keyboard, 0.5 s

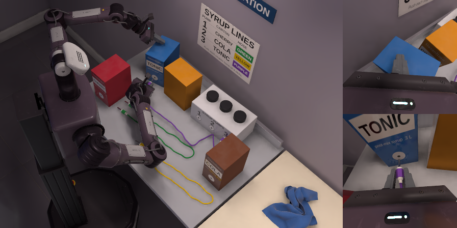R -79 1647 1369, 30 59 74, 84 20 -50, 19. L -13 1481 1512, 76 65 0, -1 0 -100, 0. Base. Camera 1704, 2 81 58, 100 -2 0

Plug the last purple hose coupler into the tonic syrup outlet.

R> d6 r1 w9 x19 L> a1 f21 s3
